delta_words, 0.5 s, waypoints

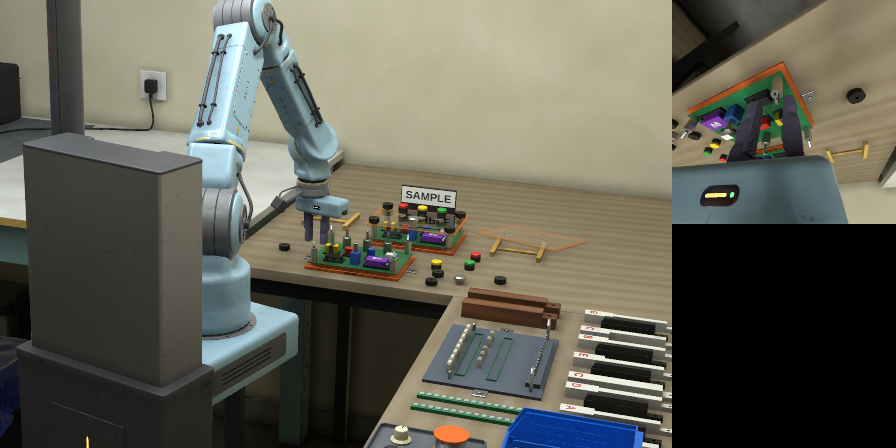R -25 706 2193, 1 100 1, -86 1 52, 25. Base. Camera 775, 1 30 96, 100 -4 0

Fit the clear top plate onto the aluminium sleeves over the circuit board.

R right 90 up 24 away 71 tipaway 13 ccw 25 tipright 17
